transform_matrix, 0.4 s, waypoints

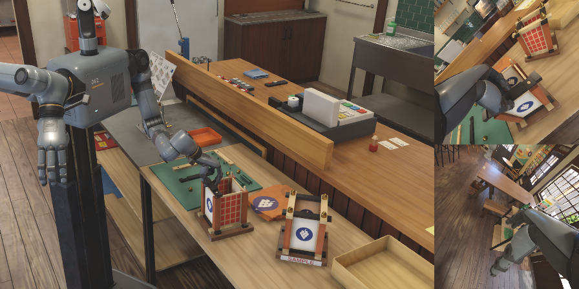R 417 -503 554, 0 0 -100, 64 -77 0, 96, tips 17 -13 122, 29 106 123, 6 107 125, -18 107 121. L 506 122 217, 1 2 -100, -64 -77 -2, 20, tips 16 -29 124, 25 -66 124, 6 -64 125, -14 -43 56. Base. Camera 1273 -1203 1149, -44 78 -45, 87 50 2
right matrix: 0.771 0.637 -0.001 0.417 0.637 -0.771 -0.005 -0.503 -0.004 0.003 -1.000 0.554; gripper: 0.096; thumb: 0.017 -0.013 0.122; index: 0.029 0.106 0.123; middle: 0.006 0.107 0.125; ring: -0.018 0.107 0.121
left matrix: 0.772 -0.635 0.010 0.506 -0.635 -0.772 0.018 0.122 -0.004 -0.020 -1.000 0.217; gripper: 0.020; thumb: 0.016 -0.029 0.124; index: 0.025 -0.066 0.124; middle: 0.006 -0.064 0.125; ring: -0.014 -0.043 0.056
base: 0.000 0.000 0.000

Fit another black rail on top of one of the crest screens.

right matrix: 0.763 0.646 -0.004 0.416 0.646 -0.763 0.000 -0.503 -0.003 -0.002 -1.000 0.554
left matrix: 0.769 -0.639 0.010 0.506 -0.639 -0.769 0.019 0.122 -0.004 -0.020 -1.000 0.203; gripper: 0.005; thumb: 0.017 -0.038 0.121; index: 0.025 -0.061 0.123; middle: 0.006 -0.059 0.123; ring: -0.013 -0.043 0.056
